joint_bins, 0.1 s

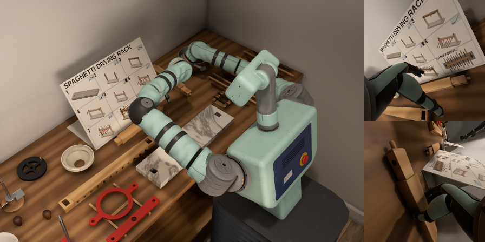R joints 70 44 -30 60 105 -74 -59, 721 -220 19, 46 -5 -88, 10 100 0, 31, tips 14 19 106, 20 62 105, 3 62 105. L joints 121 35 -88 90 111 -114 147, 581 16 143, 0 1 -100, -87 -50 0, 81, tips 13 10 103, 18 -89 104, 3 -90 105. Torso joints 143. Base. Camera -287 845 1250, 46 -52 -72, -75 -67 1

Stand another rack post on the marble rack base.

130 131 127 132 130 126 133 51 128 128 128 128 128 128 128 128 128 128 129 126 131 130 124 122 217 128 123 128 128 133 128 128 132 128 128 128 128 128
